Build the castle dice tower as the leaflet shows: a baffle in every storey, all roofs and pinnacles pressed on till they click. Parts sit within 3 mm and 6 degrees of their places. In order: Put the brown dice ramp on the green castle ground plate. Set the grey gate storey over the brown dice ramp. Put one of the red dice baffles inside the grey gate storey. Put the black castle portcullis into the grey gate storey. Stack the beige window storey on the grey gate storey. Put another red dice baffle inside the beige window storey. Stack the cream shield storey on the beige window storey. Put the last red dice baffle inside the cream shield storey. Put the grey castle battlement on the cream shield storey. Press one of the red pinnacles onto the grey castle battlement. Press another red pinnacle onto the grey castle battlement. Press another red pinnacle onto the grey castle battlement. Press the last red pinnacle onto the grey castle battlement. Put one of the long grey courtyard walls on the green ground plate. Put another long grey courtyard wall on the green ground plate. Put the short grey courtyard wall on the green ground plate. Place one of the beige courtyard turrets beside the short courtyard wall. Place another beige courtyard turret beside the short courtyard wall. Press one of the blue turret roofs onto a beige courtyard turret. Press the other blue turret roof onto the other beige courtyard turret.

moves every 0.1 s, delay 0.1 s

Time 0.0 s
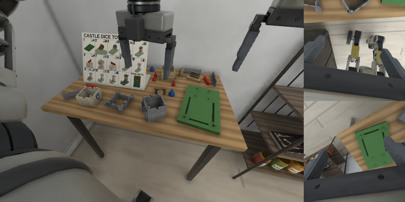C543 R559529299500600500413500549110e597486239 L497539321500600500587500451110e426496318 E530543

hold
L505499505
L512498512
L521500521
L529504530
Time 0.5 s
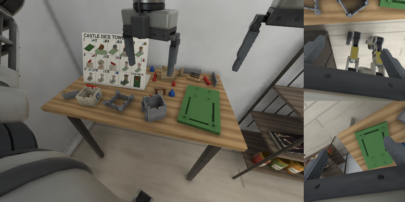C543 R559529299500600500413500549110e597486239 L500538324500600500587500451110e428496318 E530543

L534508535
L536510537e539500509
L536511537e540502507
L536512537e542506506
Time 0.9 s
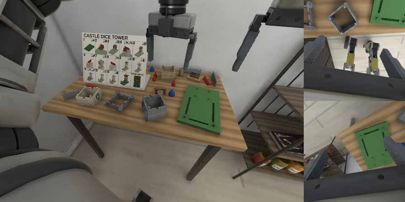C543 R559530299500600500413500549110e597486239 L515542339500600499587500451110e443496323 E530543

L536514537e544510505
L536515537e547513503
L534516535e548515500
L532517534
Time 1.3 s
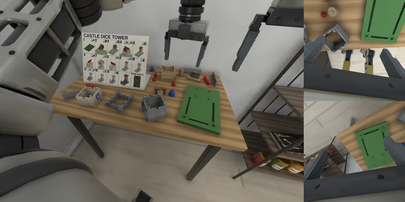C543 R559529299500600500413500549110e597486239 L530547355500600499587500451110e463500325 E530543

L527517528
L520518520
L512514512
L505507506
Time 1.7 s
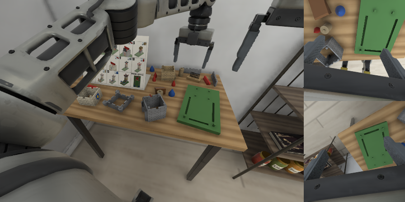C543 R559529299500600500413500549110e597486239 L541555365500600499587500451110e482508323 E530543

hold
hold
hold
B501500502
B503500508
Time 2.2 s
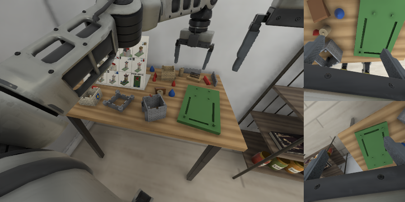C543 R559529299500600500413500549110e597486239 L541556366500600500587500451110e485510322 E530543

B506500517
B509500527
B512500536
R499500501 L499500500 B515501545
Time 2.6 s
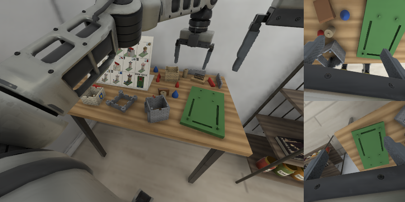C543 R559529299500600500413500549110e597486239 L541556366500600500587500451110e484510322 E530543

B517501552
L499500501 B520501559
B522501565
B523502570
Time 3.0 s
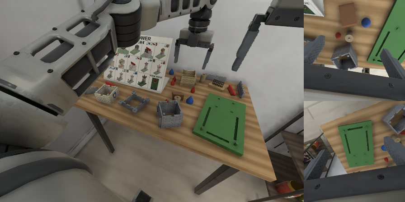C543 R558529299500600500413500549110e597486239 L541556366500600500587500451110e484510323 E530543

L499501501 B524502574
B526502577
B527502580
L500500500 B527502581
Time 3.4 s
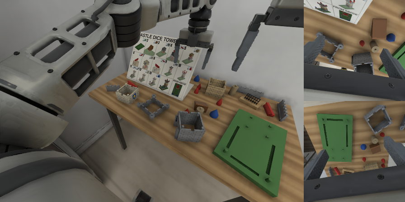C543 R558529299500600500413500549110e597486239 L541556367500600500587500451110e484510323 E530543

B527502581
R499500500 B527502580
B526502578
B525502575
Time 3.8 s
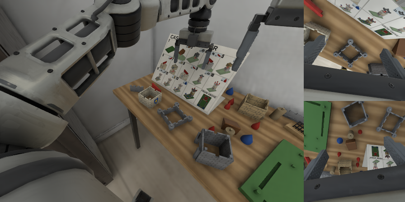C543 R558529299500600500413500549110e597486239 L541556366500600500587500451110e484510323 E530543

B523501571
B522501565
B520501559
B517501552
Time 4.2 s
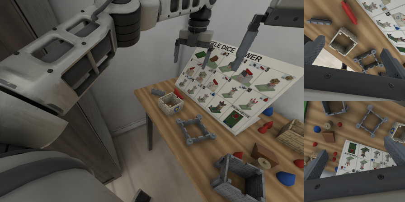C543 R558530299500600500413500549110e597486239 L541556366500600500587500451110e484510323 E530543

B515501545
L501500499 B512500537
R501500499 B509500528
L501500499 B506500519
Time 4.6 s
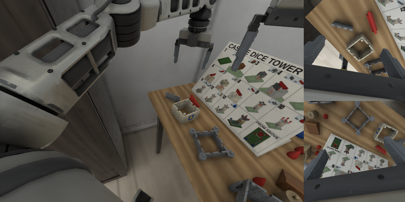C543 R558530299500600500413500549110e597486239 L541556366500600500587500451110e484510322 E530543

B503500510
L501499499
hold
hold
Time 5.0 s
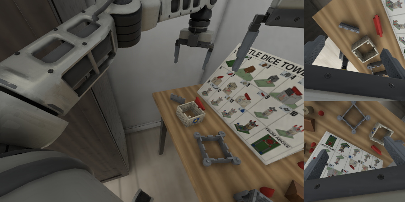C543 R558530299500600500413500549110e597486239 L541556366500600500587500451110e484510322 E530543

hold
hold
E491501
E469503
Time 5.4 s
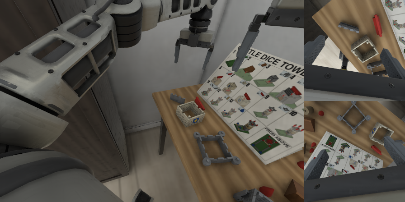C543 R558530299500600500413500549110e597486239 L541556366500600500587500451110e484510322 E529543

E437506
E403509
E376511
E360512
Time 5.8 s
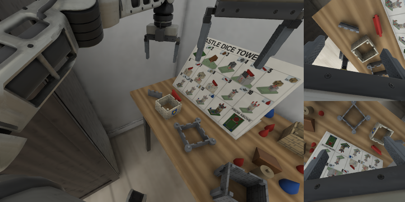C544 R536529312500600500403500523110e591485266 L501555372500600500597500477110e459509314 E513544

E356513
E365512
E386510
E417507
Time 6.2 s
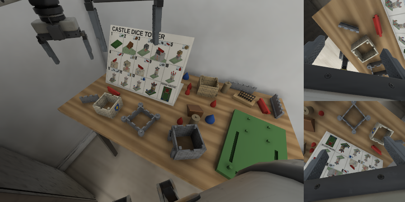C547 R482528318500600500407500463110e553484311 L419554348500600500593500537110e417508276 E479548

hold
hold
hold
hold
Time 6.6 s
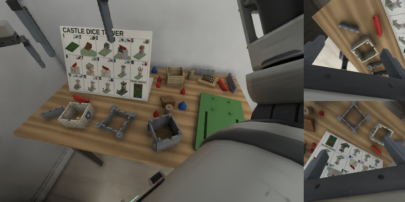C548 R463527313500600500417500444110e534484321 L395554327500600500583500556110e409508257 E466549

hold
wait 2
R506503508501502500460
R513507517502505501460
R521514527503509502460
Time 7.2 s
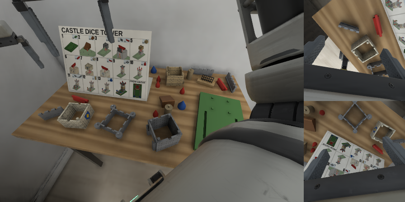C548 R465528315500600501416500445090e535484321 L395554327500600500583500556110e409508257 E466549

R525521532505513503460
R527525535506515503460e534510507
R528527536507516503463
R528527536507516503500
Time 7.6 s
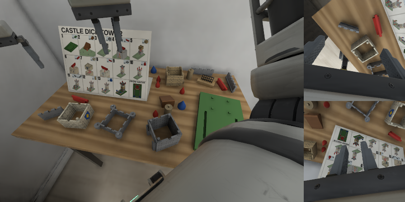C548 R476538329496600509407500463012e548488325 L395554327500600500583500556110e409508257 E466549

R528528535507516502500
R528528535507516501500
R528529535507516501500e522513502
R527530535508515501500e519512501
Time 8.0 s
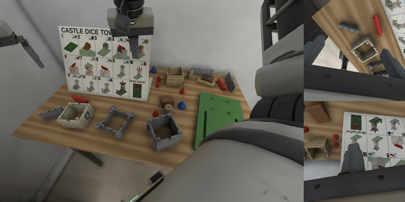C548 R488550344497598520401500487000e560495327 L395554327500600500583500556110e409508257 E466549

R527530534508515500500
R527530532507516499500
R525530529507515499500
R518527522505510500500
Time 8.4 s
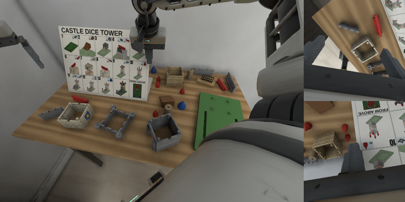C548 R500563359503595531401500510000e568501328 L395554327500600500583500556110e409508257 E466549

R512522514502504500500
R506512507501501500500
R502504502
hold
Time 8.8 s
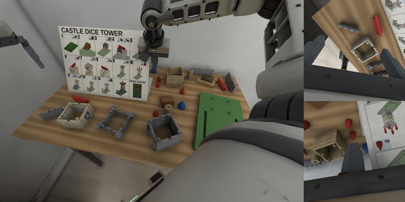C548 R504571364505594534401500516000e570506329 L395554327500600500583500556110e409508256 E466549

hold
hold
R493500501
R487500502
R484500503
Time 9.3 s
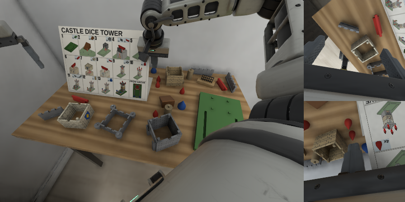C548 R503571364505594534401500516000e569505329 L395554327500600500583500556110e409508257 E466549

R484500503
R484500503
R483500502
R484500502
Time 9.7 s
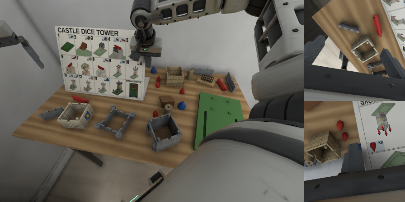C548 R496571365505594534401500516000e562504331 L395554327500600500583500556110e409508257 E466549

R486500503
R491500502
R498500500
R506500499
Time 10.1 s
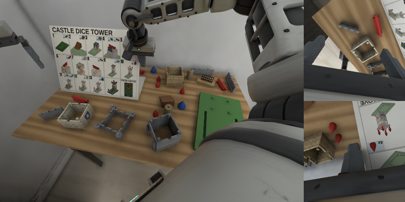C548 R491571366505594534401500516000e556504332 L395554327500600500583500556110e409508257 E466549

R512500498
R510500498
hold
hold
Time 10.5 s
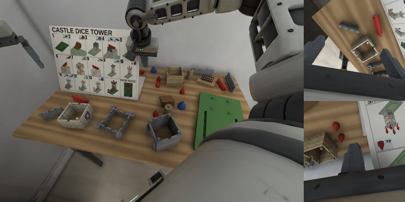C548 R494571366505594534401500516000e560504332 L395554327500600500583500556110e409508257 E466549

hold
R500498491499499500500
R501497480497497500500
R505501469494495501500
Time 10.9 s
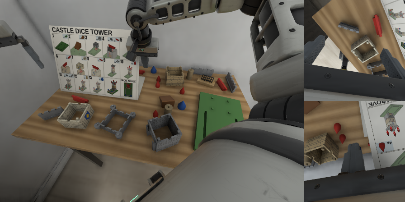C548 R494571363505594533401500515000e560504331 L395554327500600500583500556110e409508257 E466549

R511508462491493501500
R519514461490492500500
R526517465489491500540
R532521472489491500540
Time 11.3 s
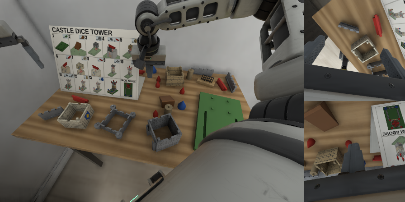C548 R500574347501598521400500504000e568507330 L395554327500600500583500556110e409508257 E466549

R535524478489491500540e535518488
R533528486489491499540e531523489
R529530492490492499534e526524490
R521528497493495499500e514518494
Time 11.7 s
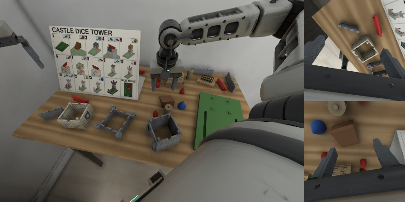C548 R514585339500600505400500490076e583515326 L395554327500600500583500556110e409508257 E466549

R511522499496497499500
R504512500
R501504500
hold
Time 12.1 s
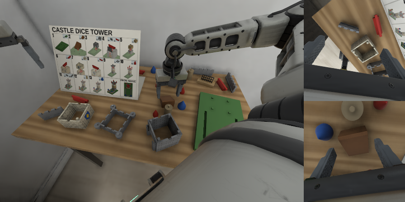C548 R519593339500600500401500486076e587521324 L395554327500600500583500556110e409508257 E466549

hold
R499510500501500501500
R499520499
R500524499e497511503
R500522500501500500500
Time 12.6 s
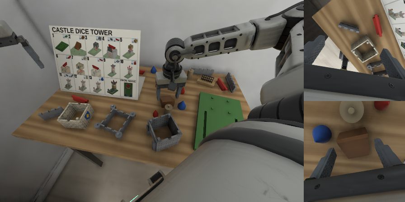C548 R518597338500600501401500486076e587522324 L395554327500600500583500556110e409508257 E466549

R500514500
hold
hold
R500499500500500500460
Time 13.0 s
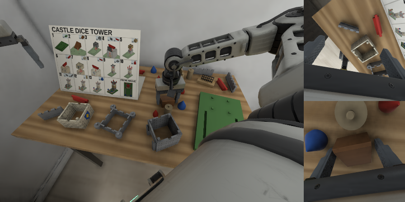C548 R519603338500600501401500486076e586524325 L395553327500600500583500556110e409508257 E466549

R500500500500500500460
R500500500500500500460
R500500500500500500490
R500498500500500500490
R500488500500501500490
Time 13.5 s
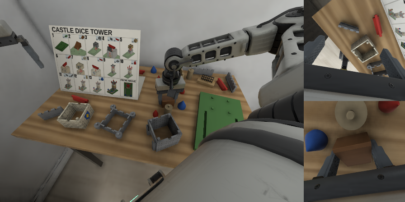C548 R519603338500600501401500486058e586524325 L395553327500600500583500556110e409508257 E466549

R501478500500503500500
R502478500500509500500
R502484500500515500500
R503488500500518500500
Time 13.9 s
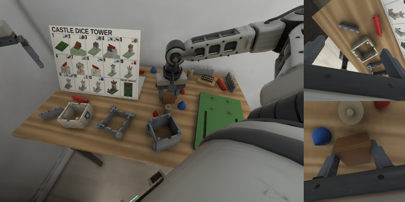C548 R519596338499600502400500493058e588523324 L395553327500600500583500556110e409508257 E466549

R504489500500519500500
R506489500500519500500
R507490499500518500500
R508491499500518500500
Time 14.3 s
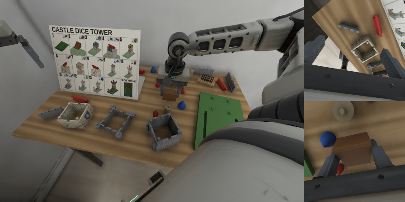C548 R521591338500600502402499521058e590523322 L395553327500600500583500556110e409508257 E466549

R508492500500519500500
R509493500500519500500
R510494499500519500500
R511494499500519500500
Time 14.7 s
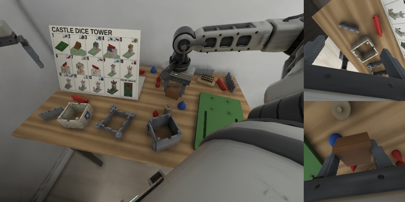C548 R524588338500600502412499547058e594524319 L395553327500600500583500556110e409508257 E466549

R511495499499518500500
R511496499499518500500
R511496500500519500500
R512497500500519500500
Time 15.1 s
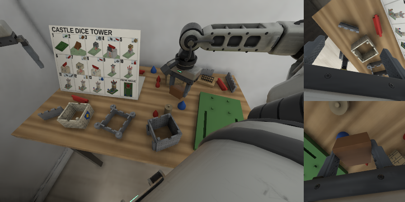C548 R529586338500600501429500570058e598526316 L395553327500600500583500556110e409508257 E466549

R512498499500518500500
R512498499500518500500
R512498499500519499500
R512499499500519500500
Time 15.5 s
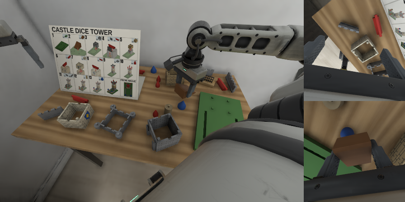C548 R534585337500600501451499587058e602528311 L395553327500600500583500556110e409508257 E466549

R512499499500518500500
R512499499500518500500
R511500500500519500500
R512500500500519500500
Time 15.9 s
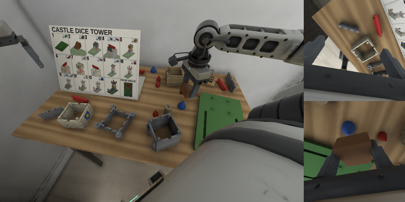C548 R540584337501600501477500597058e605530307 L395553327500600500583500556110e409508257 E466549

R512500500500517500500
R507500499500510500500
hold
hold
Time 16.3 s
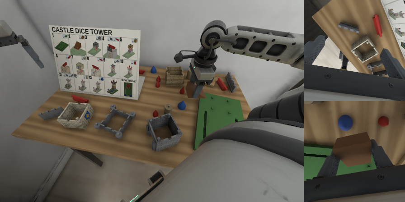C548 R544584337500600500501500600058e608532303 L395553327500600500583500556110e409508257 E466549

R505500500500508500500
R510500500500516500500e504507491
R512500499500519500500e506510489
R511500499500519500500
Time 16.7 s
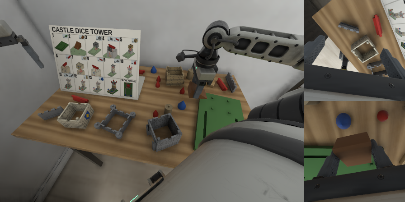C548 R546585337501600500513500599058e609533301 L395553327500600500583500556110e409508257 E466549

R512501499500519500500
R512501499500518500500
R512501499500518500500
R512502500500519499500
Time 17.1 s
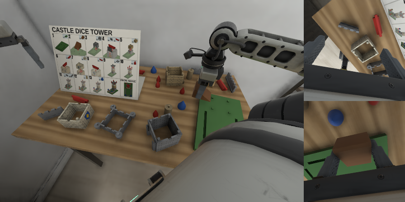C548 R551585336500600500540500592058e611536297 L395554327500600500583500556110e409508257 E466549

R512502500500519499500
R512501499500518500500
R512501499500518500500e504508489
R512502499500519500500
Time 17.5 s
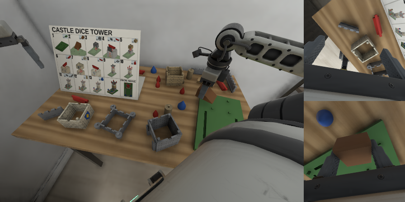C548 R556586336501600500564500577058e613538292 L395554327500600500583500556110e409508257 E466549

R511502500500519500500
R511502499500519500500
R512502499500518500500
R512503499500518500500
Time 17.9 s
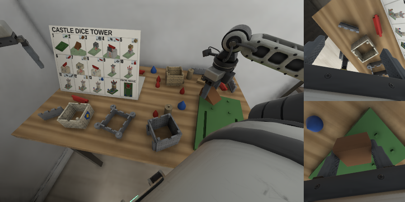C548 R562587336500600500583500555058e615540288 L395554327500600500583500556110e409508257 E466549

R511503500500519500500e502506491
R511503500500519500500e501508491
R511503499500518500500
R512503499500518500500
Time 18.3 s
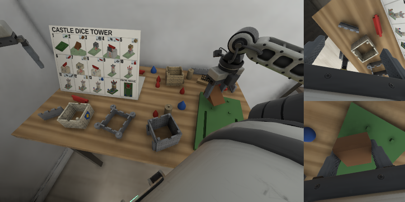C548 R567588336500600500596500530058e615543284 L395554327500600500583500556110e409508257 E466549

R512503499500519500500
R511503499500519500500
R511504499500518499500e501506492
R511504500500518499500
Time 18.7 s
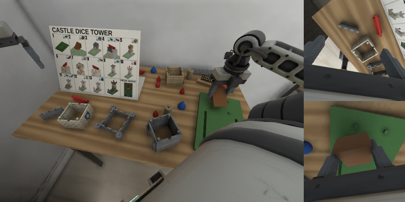C548 R572590335500600500600500502058e616544279 L395554327500600500583500556110e409508257 E466549

R511504500500519500500
R511505499500518500500
R512509499500513500500
R511512499501508500500
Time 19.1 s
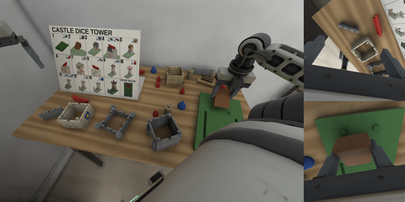C548 R577592335500600500597500474058e617546276 L395554327500600500583500556110e409508257 E466549

R507508500501504500500e500505493
R503502500
R500500500
hold
